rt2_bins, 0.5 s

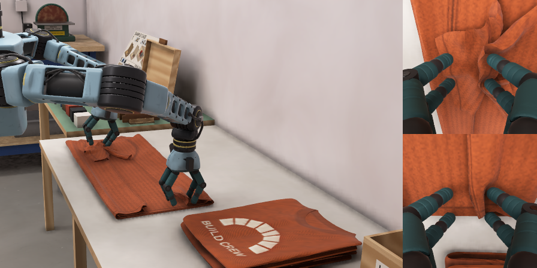R 488 -232 25, -4 0 -100, 100 0 -4, 40, tips 19 -28 131, 19 28 131, -19 28 131, -19 -28 131. L 380 263 47, -22 0 -98, 98 0 -22, 40, tips 19 28 131, 19 -28 131, -19 -28 131, -19 28 131. Base. Camera -11 -1505 599, 38 88 -28, 92 -39 3

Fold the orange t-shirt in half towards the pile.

0 103 128 128 128 140 128 165 128 128 128 128 128 128 128 128 128 128 128 128 102 128 128 128 134 128 165 128 128 128 128 128 128 128 128 128 128 128 128 128 128 128
